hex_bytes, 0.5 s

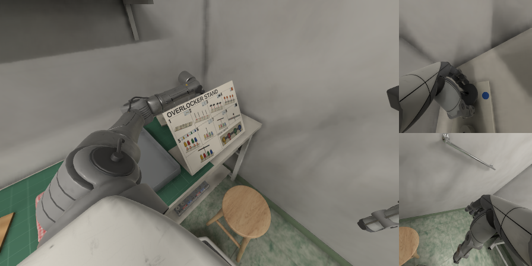R 311 231 46, 0 100 0, 99 0 -10, 104, tips 9 -10 133, 25 112 135, 7 113 135, -11 113 131. L 0 511 821, 0 100 1, -53 1 -85, 55, tips 13 -14 134, 26 -86 136, 7 -85 136, -11 -47 60. Base. Camera 554, 0 70 71, 100 0 0

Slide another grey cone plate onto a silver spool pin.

8008008008008008000008008008008008008008008008008008008007FA7FA7A680080080059F7F682F8017F17B58018017AC801801828880800800800
